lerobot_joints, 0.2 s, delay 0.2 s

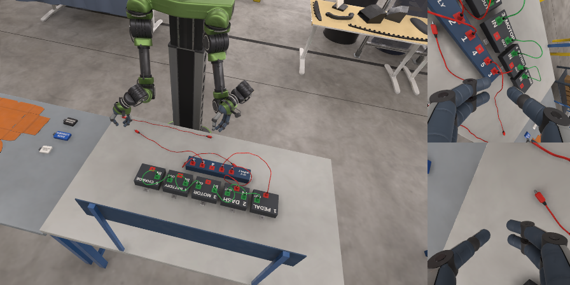R joints -18 21 114 126 106 41, 557 -194 146, 8 -23 -97, -57 79 -24, 23, tips 0 -21 145, 12 19 147, -12 19 147. L joints 35 22 129 65 -94 146, 547 344 270, 52 -25 -82, 63 -53 56, 23, tips 0 20 145, 12 -19 146, -12 -20 147. Torso joints 587. Base. Camera 1399 439 1203, -63 -7 -78, -22 97 8
{"right_j1.pos": -17.8, "right_j2.pos": 20.6, "right_j3.pos": 114.3, "right_j4.pos": 125.7, "right_j5.pos": 105.9, "right_j6.pos": 40.8, "right_grip.pos": 18, "right_thumb_x.pos": 0.0, "right_thumb_y.pos": -20.7, "right_thumb_z.pos": 145.3, "right_index_x.pos": 11.5, "right_index_y.pos": 19.4, "right_index_z.pos": 146.7, "right_middle_x.pos": -11.5, "right_middle_y.pos": 19.3, "right_middle_z.pos": 146.9, "left_j1.pos": 35.4, "left_j2.pos": 21.6, "left_j3.pos": 129.0, "left_j4.pos": 64.7, "left_j5.pos": -93.5, "left_j6.pos": 145.6, "left_grip.pos": 18, "left_thumb_x.pos": 0.0, "left_thumb_y.pos": 20.3, "left_thumb_z.pos": 145.5, "left_index_x.pos": 11.5, "left_index_y.pos": -19.3, "left_index_z.pos": 146.4, "left_middle_x.pos": -11.5, "left_middle_y.pos": -19.6, "left_middle_z.pos": 146.9, "t1.pos": 586.9, "forward.pos": 0.0, "left.pos": 0.0, "turn_left.pos": 0.0}

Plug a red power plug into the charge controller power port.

{"right_j1.pos": -21.5, "right_j2.pos": 20.7, "right_j3.pos": 110.0, "right_j4.pos": 126.5, "right_j5.pos": 106.4, "right_j6.pos": 24.7, "right_grip.pos": 18, "right_thumb_x.pos": 0.0, "right_thumb_y.pos": -20.8, "right_thumb_z.pos": 145.3, "right_index_x.pos": 11.5, "right_index_y.pos": 19.5, "right_index_z.pos": 146.7, "right_middle_x.pos": -11.5, "right_middle_y.pos": 19.4, "right_middle_z.pos": 146.9, "left_j1.pos": 35.3, "left_j2.pos": 19.6, "left_j3.pos": 130.1, "left_j4.pos": 64.5, "left_j5.pos": -92.6, "left_j6.pos": 144.3, "left_grip.pos": 18, "left_thumb_x.pos": 0.0, "left_thumb_y.pos": 19.7, "left_thumb_z.pos": 145.0, "left_index_x.pos": 11.5, "left_index_y.pos": -19.0, "left_index_z.pos": 146.4, "left_middle_x.pos": -11.5, "left_middle_y.pos": -19.8, "left_middle_z.pos": 146.6, "t1.pos": 586.9, "forward.pos": 0.0, "left.pos": 0.1, "turn_left.pos": 0.0}
